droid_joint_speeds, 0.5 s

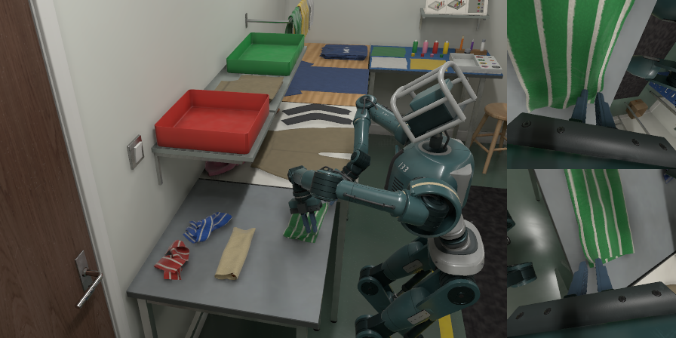R joints 101 52 -121 144 -140 64 18, 363 -135 27, 50 21 -84, 86 -8 50, 16. L joints 105 8 -121 84 -60 86 -32, 408 66 28, -31 28 -91, -94 8 34, 15. Torso joints 299. Base. Camera 267 1436 1095, 22 -83 -51, -97 -24 -3

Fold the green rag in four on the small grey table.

[0.13, -0.02, 0.02, -0.03, 0.27, -0.05, -0.19, 0.80, 0.10, 0.08, -0.03, 0.14, 0.00, -0.11, 0.03, 0.80, -0.003, 0.000, 0.000, 0.000]
